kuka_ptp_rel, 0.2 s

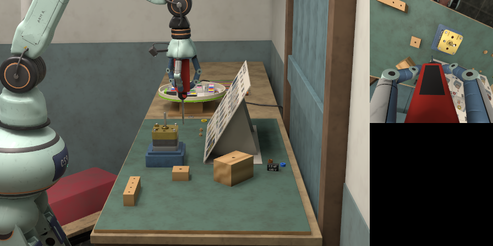R joints -1 17 96 -1 61 -78, 488 5 284, 1 -1 -100, 19 98 -1, 38, tips 0 -28 145, 25 16 145, -21 12 145. Torso joints 306. Base. Camera 614 -1718 693, -7 95 -29, 100 6 -2

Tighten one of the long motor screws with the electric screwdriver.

PTP_REL {A1 -1.82, A2 -2.89, A3 4.60, A4 0.02, A5 -1.58, A6 5.79}
GRIP(23.2)
